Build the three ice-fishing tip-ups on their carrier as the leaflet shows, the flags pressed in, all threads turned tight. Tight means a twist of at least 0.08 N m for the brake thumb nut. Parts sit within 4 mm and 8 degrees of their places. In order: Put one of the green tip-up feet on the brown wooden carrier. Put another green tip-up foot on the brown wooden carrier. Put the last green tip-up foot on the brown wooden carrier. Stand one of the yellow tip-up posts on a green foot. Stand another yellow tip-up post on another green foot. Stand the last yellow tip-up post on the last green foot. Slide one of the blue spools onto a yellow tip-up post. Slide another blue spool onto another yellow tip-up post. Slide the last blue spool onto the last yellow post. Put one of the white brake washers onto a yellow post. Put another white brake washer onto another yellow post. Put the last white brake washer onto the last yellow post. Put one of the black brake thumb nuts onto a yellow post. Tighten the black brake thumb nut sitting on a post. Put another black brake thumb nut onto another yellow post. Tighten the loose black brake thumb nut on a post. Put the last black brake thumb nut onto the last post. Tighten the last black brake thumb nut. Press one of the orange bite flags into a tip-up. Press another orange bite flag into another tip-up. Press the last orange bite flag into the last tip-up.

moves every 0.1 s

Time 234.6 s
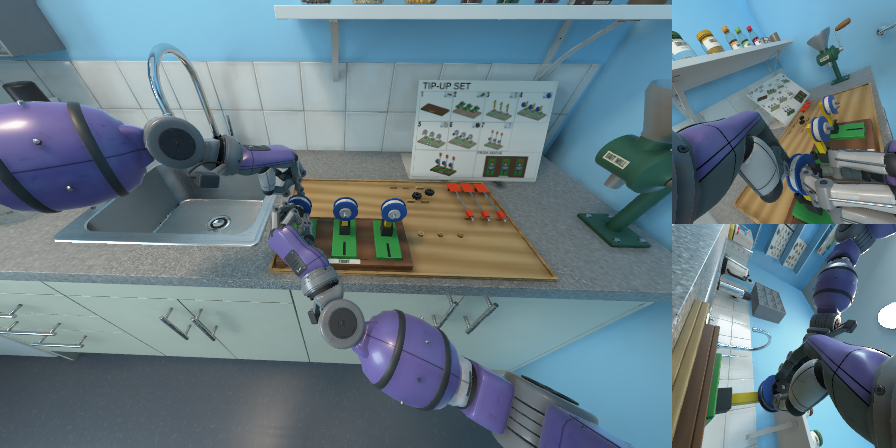C544 R485574336505498600422437503019t515530624i524563626m507564625r490542557e572596258 L485568347533593513426535442000t521456580i517449625m506456574r490460566e396525278 E502544

R500501500503499545500e474510492
R500500500503498550500r500501499
R499500500503498554500t501505499i499496499
R499500500503498556500t500501500i500499500m500499500
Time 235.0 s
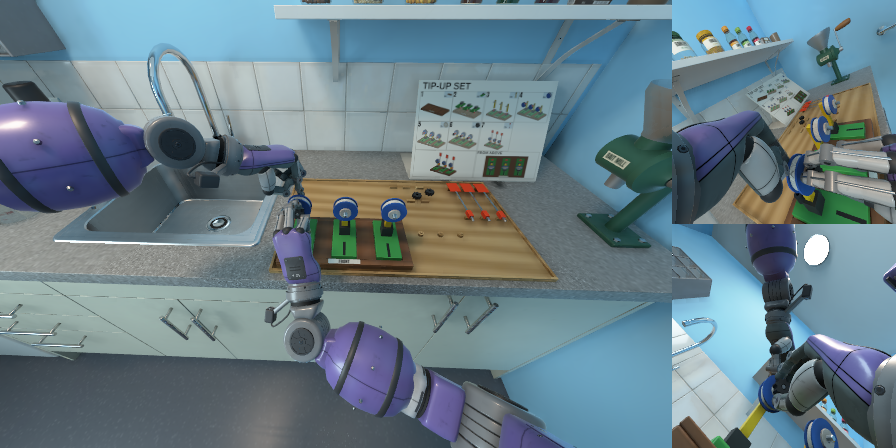C544 R485574336505497600485401498019t515530624i525563626m507565625r490543556e558600256 L485568347533593513426535442000t521456580i517449625m506456574r490460566e396525278 E502544

R500500500502498551500t500499500i500501500m500501500r500499501
R500500500502499532500t500499500i500501500m500502500
Rt500498500i500502500m500502500
Rt500498500i500503500m500503500
